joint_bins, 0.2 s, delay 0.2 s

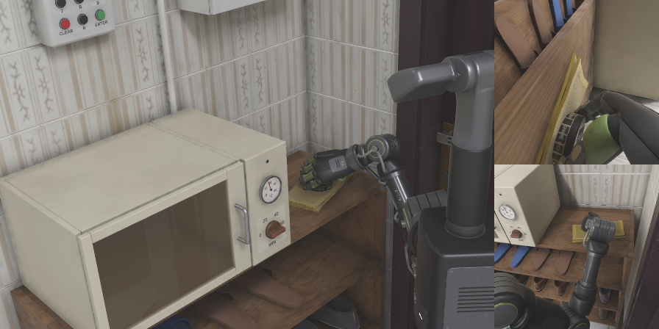R joints -14 24 -99 123 57 86 96, 267 -557 268, 27 -73 -63, 94 35 0, 72, tips 16 3 114, 25 89 113, 7 93 115, -11 87 111, -28 85 97. Torso joints 577. Camera 345 992 1081, 6 -90 -44, -100 -3 -7

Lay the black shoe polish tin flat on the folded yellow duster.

128 129 128 128 128 129 129 255 128 128 128 128 127 129 128 128 128 128 128 128 128 129 128 128
